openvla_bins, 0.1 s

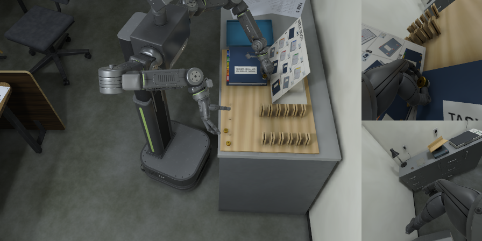R 160 0 1331, 87 41 27, -41 91 -8, 81, tips 13 -10 103, 18 89 104, 3 90 105, -11 90 102, -24 88 86. L 489 -253 2041, 10 57 81, -47 -69 55, 15, tips 14 -20 91, 15 -58 92, 5 -36 57, -8 -34 50, -19 -34 44. Base. Camera 1624, -8 -56 -82

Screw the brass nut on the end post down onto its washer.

128 128 128 128 128 128 255 128 128 128 128 128 128 128 128 128 128 128 128 128 128 128 128 128 128 128 128 128 42 128 126 128 128 130 128 128 128 130 128 128 130 128 128 129 128 128 128
